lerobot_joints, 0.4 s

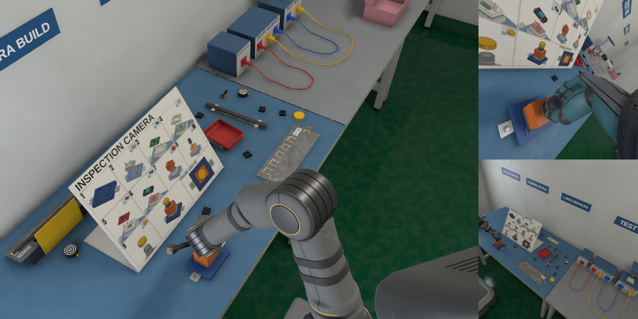R joints 29 24 21 127 92 -35 -54, 443 -133 89, 2 0 -100, 51 -86 1, 24, tips 12 18 104, 17 55 105, 3 55 105. Torso joints 575. Base. Camera 51 354 1092, 34 -57 -75, -86 -51 0
{"j1.pos": 28.6, "j2.pos": 23.8, "j3.pos": 20.8, "j4.pos": 126.9, "j5.pos": 91.8, "j6.pos": -34.5, "j7.pos": -53.5, "grip.pos": 30, "thumb_x.pos": 11.6, "thumb_y.pos": 18.5, "thumb_z.pos": 104.1, "index_x.pos": 17.0, "index_y.pos": 54.8, "index_z.pos": 105.3, "middle_x.pos": 2.7, "middle_y.pos": 54.9, "middle_z.pos": 105.1, "t1.pos": 575.4, "forward.pos": 0.0, "left.pos": 0.0, "turn_left.pos": 0.0}

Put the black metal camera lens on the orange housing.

{"j1.pos": 21.4, "j2.pos": 39.9, "j3.pos": 20.6, "j4.pos": 99.7, "j5.pos": 130.9, "j6.pos": -71.4, "j7.pos": -34.7, "grip.pos": 11, "thumb_x.pos": 15.1, "thumb_y.pos": 40.8, "thumb_z.pos": 97.4, "index_x.pos": 16.6, "index_y.pos": 40.7, "index_z.pos": 100.6, "middle_x.pos": 3.3, "middle_y.pos": 48.3, "middle_z.pos": 102.8, "t1.pos": 575.6, "forward.pos": 0.0, "left.pos": 0.0, "turn_left.pos": 0.0}
